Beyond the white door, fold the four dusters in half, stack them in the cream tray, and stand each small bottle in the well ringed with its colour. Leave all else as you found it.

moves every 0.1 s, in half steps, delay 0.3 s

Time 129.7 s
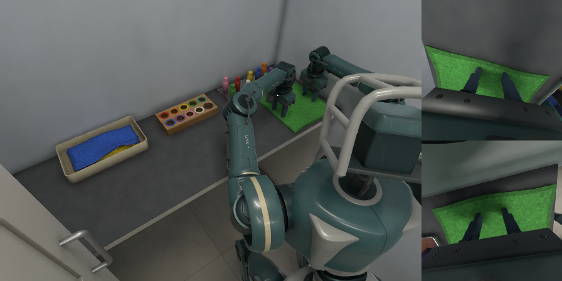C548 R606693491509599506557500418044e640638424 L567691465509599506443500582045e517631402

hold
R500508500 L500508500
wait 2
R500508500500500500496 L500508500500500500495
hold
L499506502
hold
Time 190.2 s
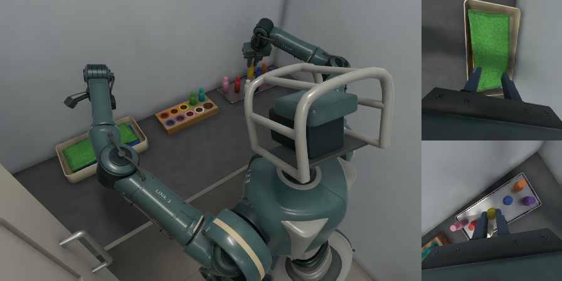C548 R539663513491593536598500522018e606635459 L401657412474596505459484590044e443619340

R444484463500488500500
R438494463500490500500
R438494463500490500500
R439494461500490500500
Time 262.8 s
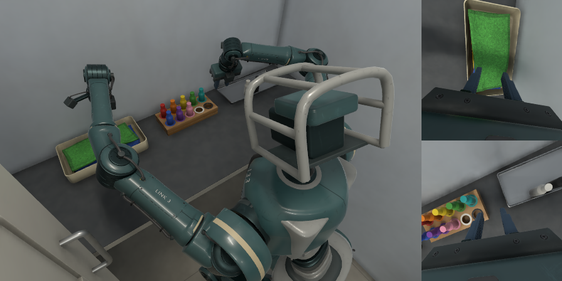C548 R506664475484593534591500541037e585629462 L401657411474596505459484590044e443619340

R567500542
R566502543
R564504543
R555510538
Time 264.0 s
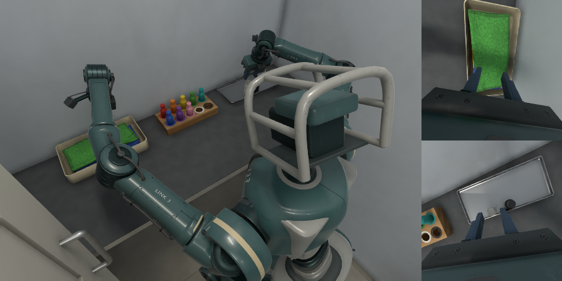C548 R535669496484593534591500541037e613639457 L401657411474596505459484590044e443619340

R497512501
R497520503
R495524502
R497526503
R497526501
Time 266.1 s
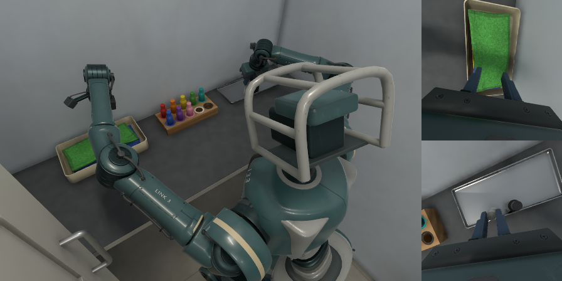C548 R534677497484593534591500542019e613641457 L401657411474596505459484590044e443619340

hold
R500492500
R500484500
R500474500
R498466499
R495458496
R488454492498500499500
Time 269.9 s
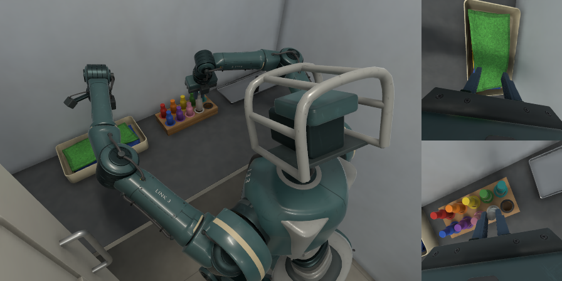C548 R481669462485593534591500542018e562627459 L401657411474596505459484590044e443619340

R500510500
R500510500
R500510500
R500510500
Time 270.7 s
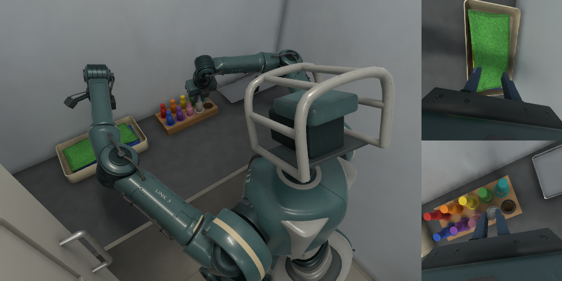C548 R481673462484593534591500542018e563629459 L401657411474596505459484590044e443619340

R500508500
R500500500
hold
hold
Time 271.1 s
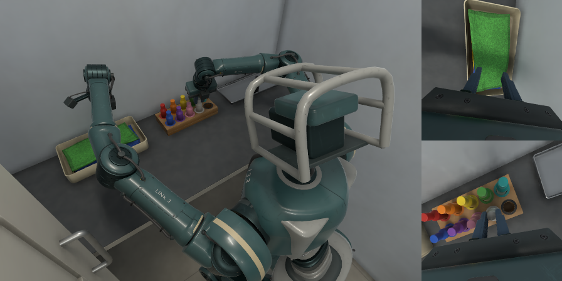C548 R481675462484593534591500542018e563630459 L401657411474596506459484590044e443619340

hold
hold
hold
R500500500500500500515
hold
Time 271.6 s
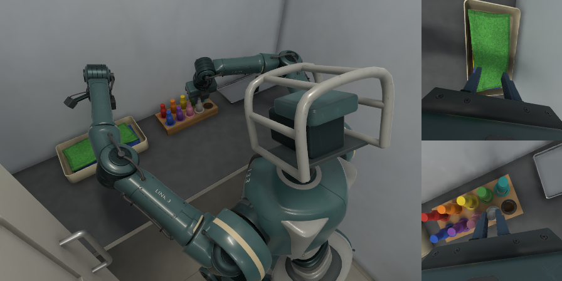C548 R481675462484593534591500542018e563630459 L401657411474596505459484590044e443619340

hold
hold
hold
hold
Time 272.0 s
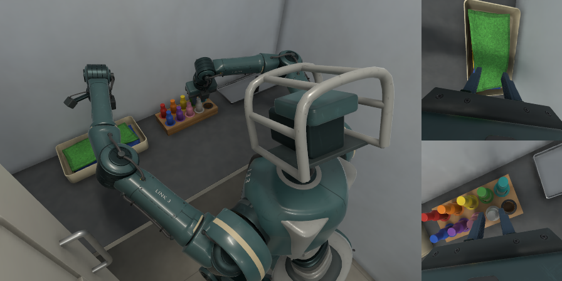C548 R481675462484593534591500542033e563630459 L401657411474596505459484590044e443619340

R500490500
R503476499500502500500
R505462498
R513454500499502502503
R534460511499502502500
R556474526500504500500
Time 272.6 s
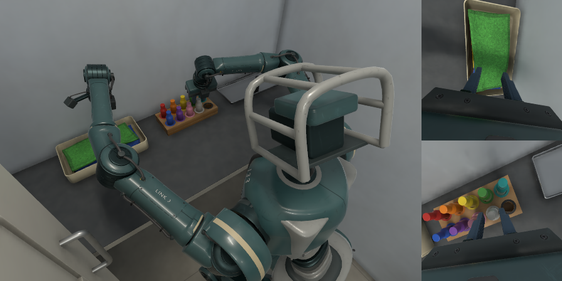C548 R481672462485593534591500542033e563629459 L401657412474596505459484590044e443619340

R567488535500506500500
R569496541500508500500
R568500543500508500500
R568500543501508498500
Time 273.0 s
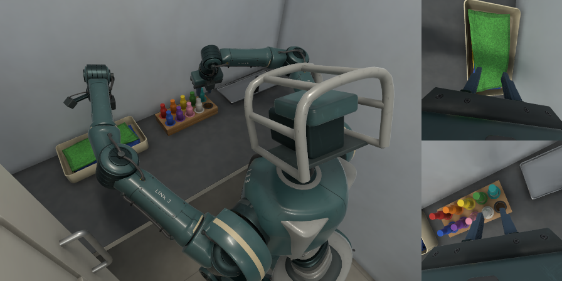C548 R488664465484593534592501540036e569626460 L401657411474596505459484590044e443619340

R568500543501508498500
R569502545500506500500
R569502545500506500500
R568502543500506500500
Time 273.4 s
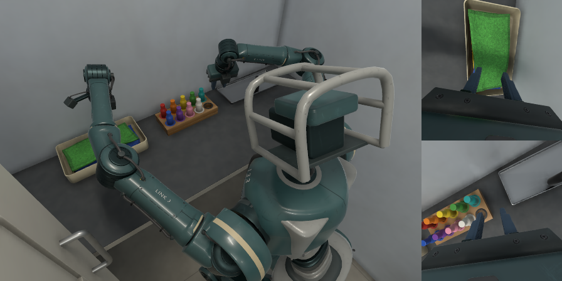C548 R501664472486593535594501535036e583629462 L401657411474596505459484590044e443619340

R568500543500506500500e558508489
R568500543498506499500
R568500543499508497500
R568502544501508498500
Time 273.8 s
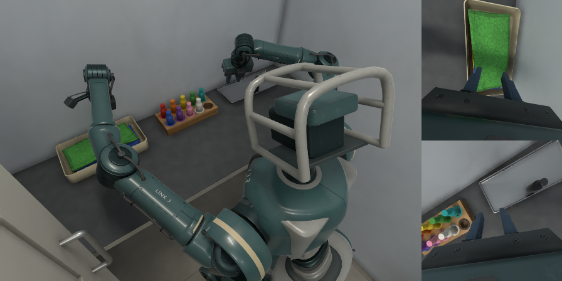C548 R518664483488593536595501530036e597633461 L401657412474596505459484590044e443619340

R568504544500508500500
R566506543500508500500
R557510539500506500500
R545514532
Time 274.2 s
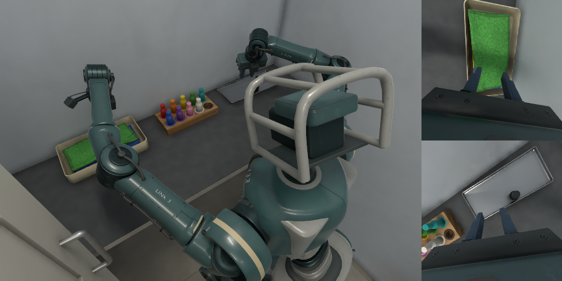C548 R533664493490593536597500525036e608636459 L401657411474596505459484590044e443619340

R527518523
R513518515
R505512509
hold
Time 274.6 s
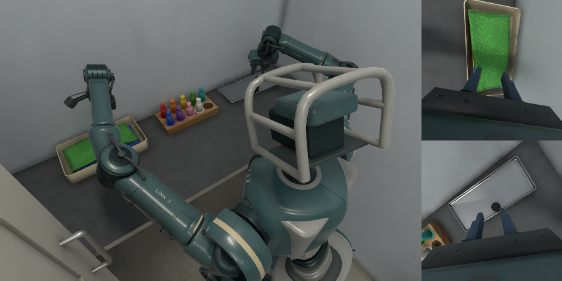C548 R545666501491593536598501522036e616639456 L401657411474596505459484590044e443619340

hold
hold
R498506499
R496512500501500498500
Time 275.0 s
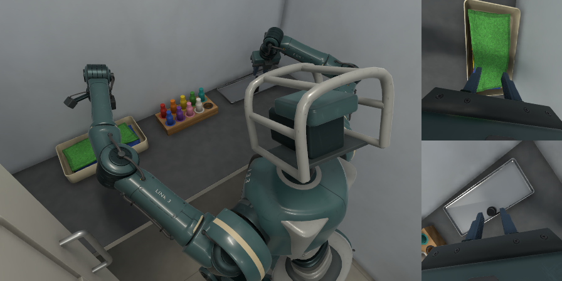C548 R547669503491593536598501522036e617640455 L401657411474596505459484590044e443619340

R497518503
R495522502
R497524503
R499524502
R499520502
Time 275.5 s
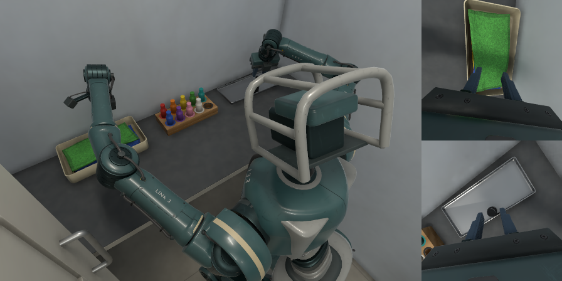C548 R546671503492593537598500522036e617641456 L401657411474596505459484590044e443619340

R499516502
hold
hold
R500500500500500500494
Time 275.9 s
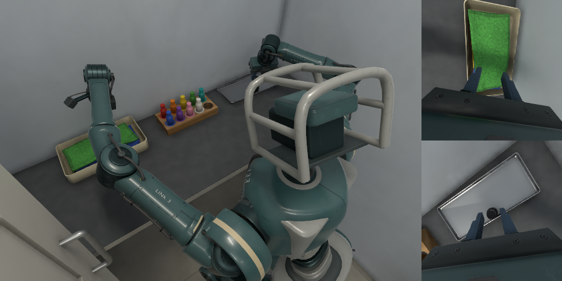C548 R546676504492593537598500522036e617642455 L401657411474596505459484590044e443619340

hold
R500500500500500500494
R500500500500500500494
R500500500500500500494
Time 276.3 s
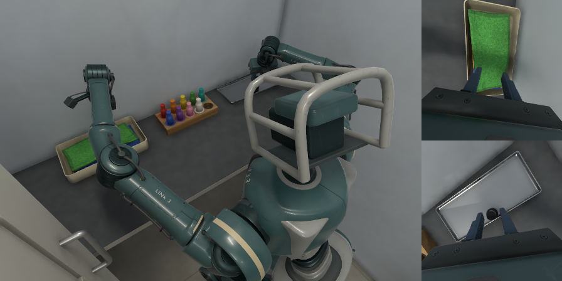C548 R546677504492593537598500522033e617642455 L401657411474596505459484590044e443619340

R500500500500500500494
R500500500500500500494
R500500500500500500494
hold
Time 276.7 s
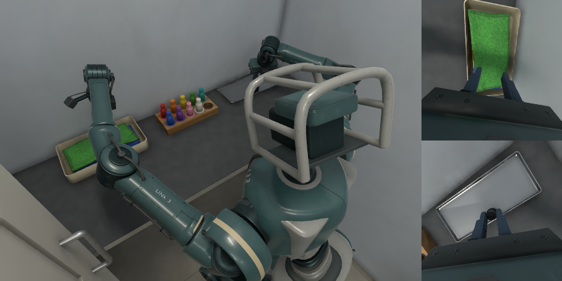C548 R546677504492593537598500522021e617642455 L401657411474596505459484590044e443619340

R500500500500500500494
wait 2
R500492500
R501482498
R499472497
R498466499
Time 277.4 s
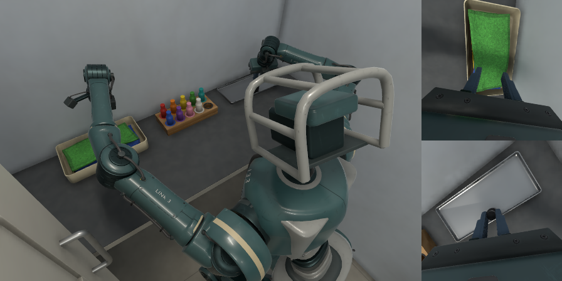C548 R546677504492593537598500522018e617642455 L401657411474596505459484590044e443619340

R495458497
R488454492
R472460480500498500500e477474507
R452468469e469474510
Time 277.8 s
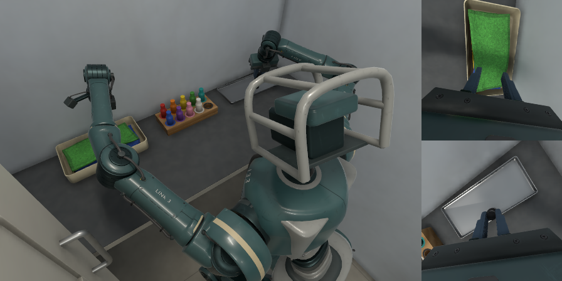C548 R545672504492593537598500522018e616641456 L401657411474596505459484590044e443619340

R442482462500494500500
R439496461500490500500
R439500461500490500500
R437500460500492500500
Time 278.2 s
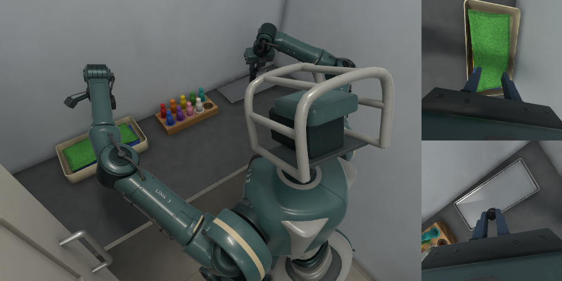C548 R538663499492593537597500523018e611636457 L401657411474596505459484590044e443619340

R437500460500494500500
R439500461499494502500
R439500461499494502500
R437500460500494500500e452482504
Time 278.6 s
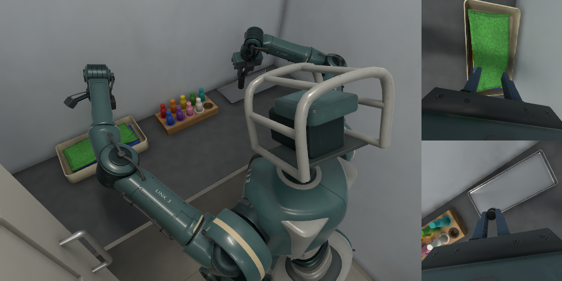C548 R525663490490593536596499529018e603634460 L401657411474596505459484590044e443619340

R436500462500492500500e448480503
R438498463500492500500
R439500461500492500500
R439500461499492502500
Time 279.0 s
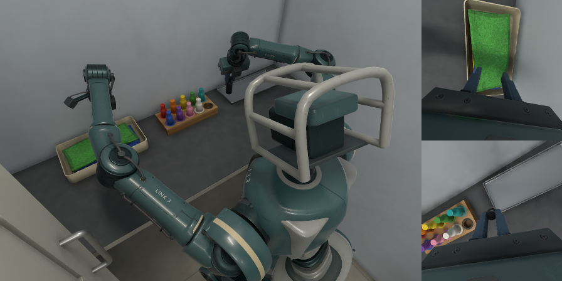C548 R511663481488593535594500533018e592631462 L401657412474596505459484590044e443619340

R446502464499492502500
R453506468500492500500
R464514477
R475520486
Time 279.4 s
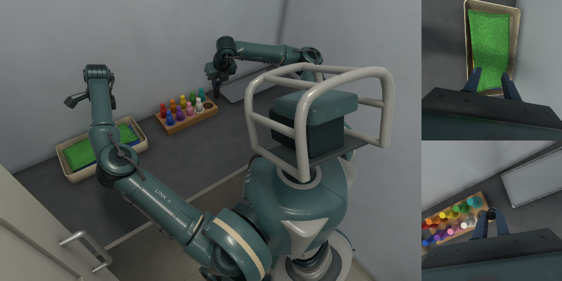C548 R498663473485593534592500539018e580628462 L401657411474596505459484590044e443619340

R488522492
R495518496
R498510499
hold
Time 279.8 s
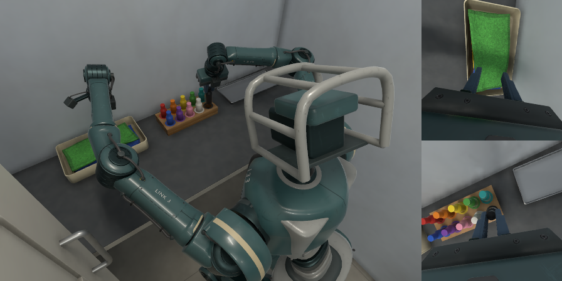C548 R491666469485593534591500542018e573628461 L401657411474596505459484590044e443619340

hold
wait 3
R500504500
R498508499
R498510499
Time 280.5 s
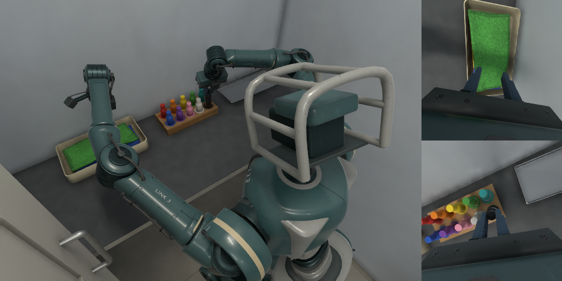C548 R491668468485593534591500542018e572629461 L401657411474596505459484590044e443619340

R500510500
R500510500
R500510500
R500510500
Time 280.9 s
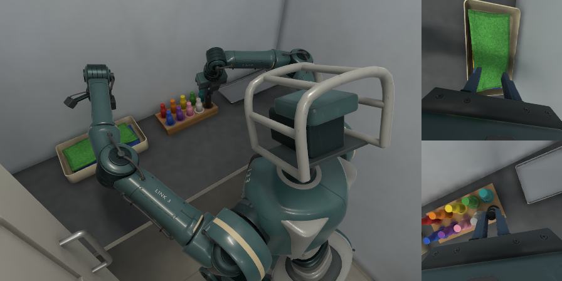C548 R491670468485593534591500542018e572629461 L401657411474596505459484590044e443619340

R500510500
R500510500
R500510500
R500510500
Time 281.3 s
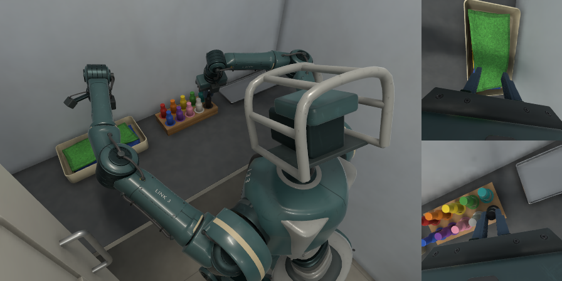C548 R491672468485593534591500542018e572630462 L401657411474596505459484590044e443619340

R500510500
R500510500
R500508500
hold
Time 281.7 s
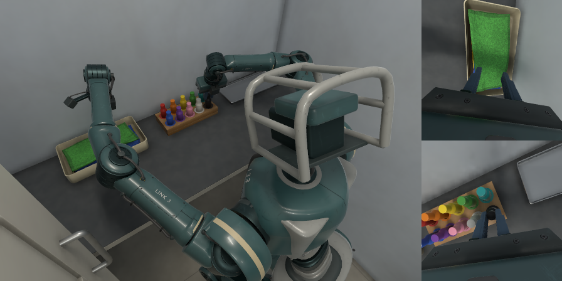C548 R491674468485593534591500542018e572631462 L401657411474596505459484590044e443619340

R500500500
hold
hold
hold
hold
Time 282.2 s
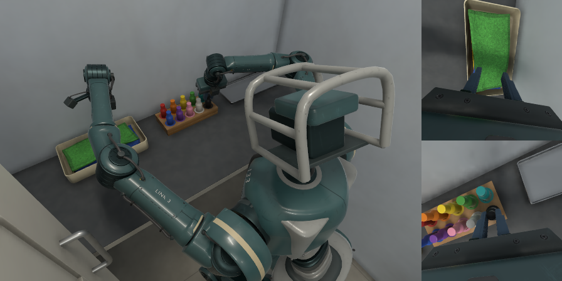C548 R491675468485593534591500542018e573632462 L401657411474596506459484590044e443619340

hold
R500500500500500500515
hold
hold
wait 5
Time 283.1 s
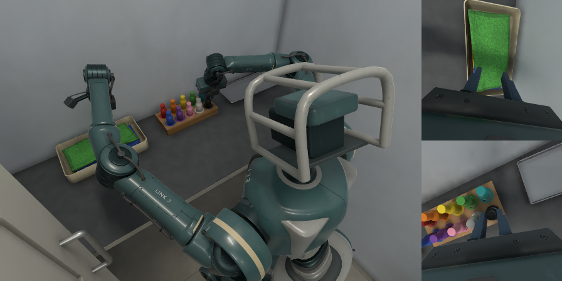C548 R491675468485593534591500542027e573632462 L401657411474596505459484590044e443619340

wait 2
R500494500 L500500500500500500510
R501488498 L500500500500500500530
R501480498
R500476500 L500500500500500500540
R500474500 L500500500500500500533
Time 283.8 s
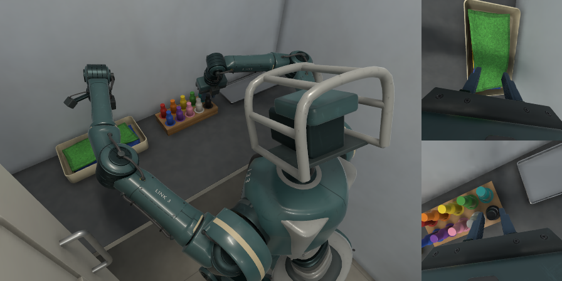C548 R491674468485593534591500542033e573632462 L401657412474596505459484590051e443619340

R502474501 L500500500500500500537
R502478501
R500486500
R498492499
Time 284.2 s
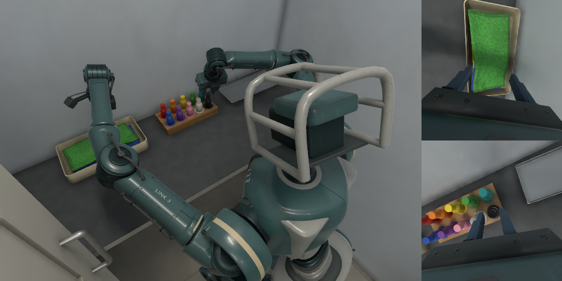C548 R491669468485593534591500542033e572630461 L401657411474596505459484590087e443619340

hold
R500500500
hold
hold
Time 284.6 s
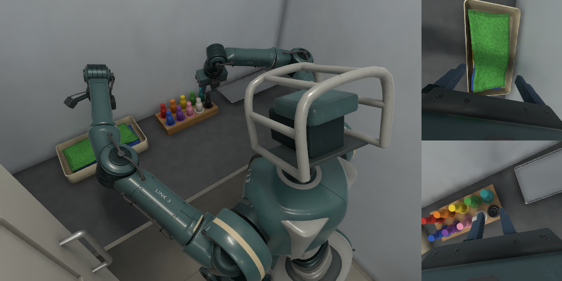C548 R491666468485593534591500542033e572628461 L401657411474596505459484590110e443619340

hold
R501492498499500502511
R503484497499500502529
R504476495
R506470492501500498540
R509462484500500500540
R513458482500500500540
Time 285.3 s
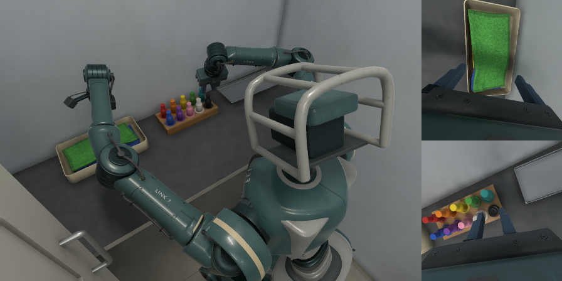C548 R491664468484593534591501542033e572628461 L401657411474596505459484590110e443619340

R513462482500500500540
R510470483500500500540
R509476486500500500540
R507484490500500500540
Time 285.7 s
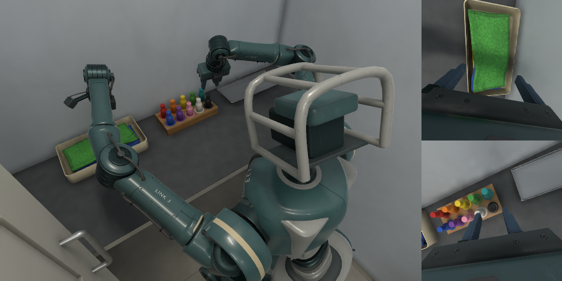C548 R493657465484593534591500542050e573625460 L401657411474596505459484590110e443619340

R503492495500500500533
hold
hold
hold
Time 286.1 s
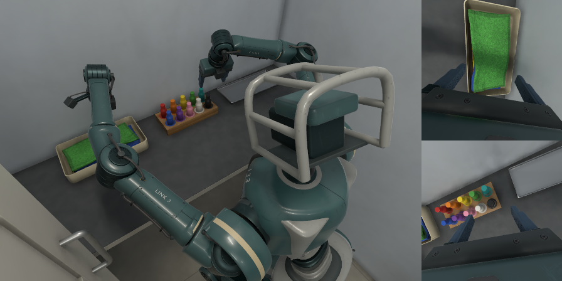C548 R495651462484593534591500542086e574622459 L401657411474596505459484590110e443619340

B499500500
B492496498
B478490494
B464484491
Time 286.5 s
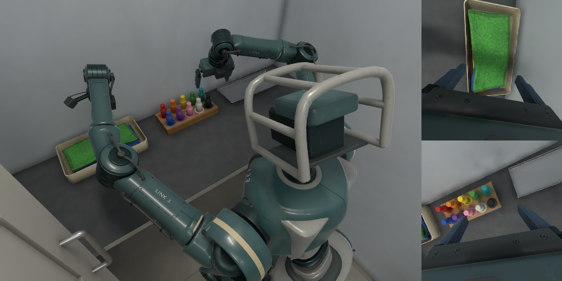C548 R495651462484593534591500542110e574622459 L401657411474596505459484590110e443619340

B454480489
B452479488
B456481489
B467485491
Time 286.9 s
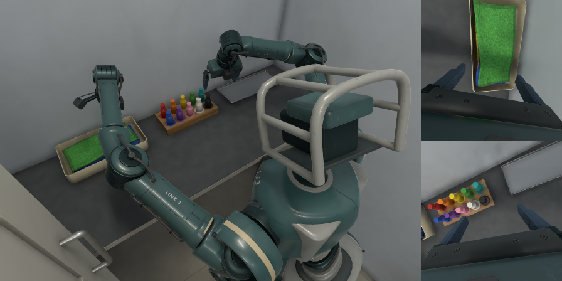C548 R505651460485593534592500540110e584622456 L411657411474596506461484591110e452619339

B482492495
hold
hold
hold
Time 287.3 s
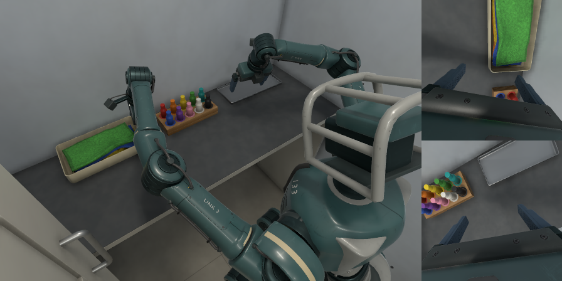C548 R527651455485593535593501537110e607622448 L432657409474596507463484592110e471619335

hold
hold
hold
hold
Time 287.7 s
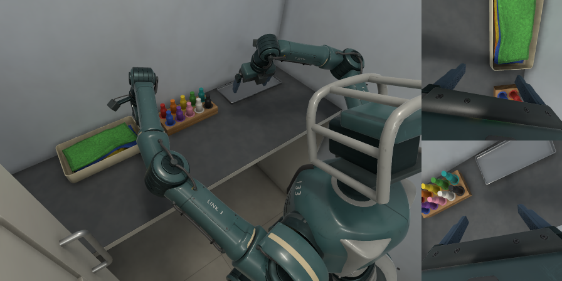C548 R530651454486593535593500537110e609622448 L434657408474596507464484592110e472619335

hold
hold
hold
hold
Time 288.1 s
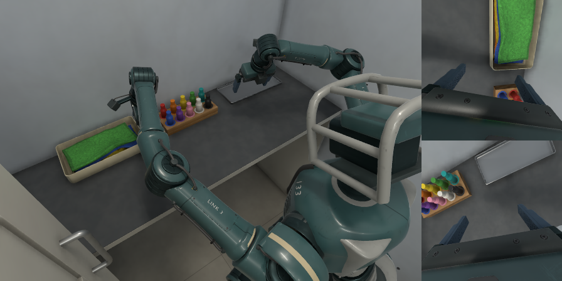C548 R530651454486593535593500537110e609622448 L434657408474596507464484592110e472619335

hold
hold
hold
hold
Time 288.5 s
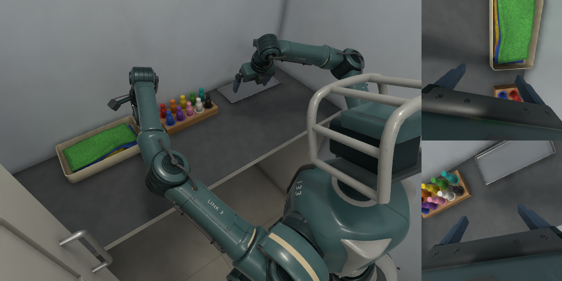C548 R530651454486593535593500537110e609622448 L434657408474596507464484592110e472619335

done
